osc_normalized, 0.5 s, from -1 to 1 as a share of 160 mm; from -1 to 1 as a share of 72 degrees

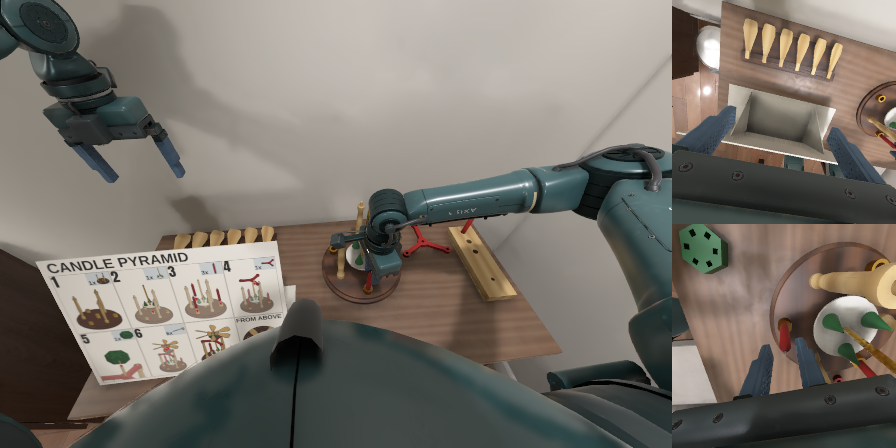R 367 -129 126, 1 0 -100, 99 16 1, 28. L 498 301 359, -1 0 -100, 0 -100 0, 110. Base. Head -7 48. Camera 108 -10 603, 66 -8 -74, -12 -99 0

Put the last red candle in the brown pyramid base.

[-0.063, -0.592, 0.225, -0.006, -0.002, 0.012, 0.49, 0.000, 0.000, 0.000, 0.000, 0.000, 0.000, -1.00, 0.000, 0.000, 0.000, 0.000, 0.000]
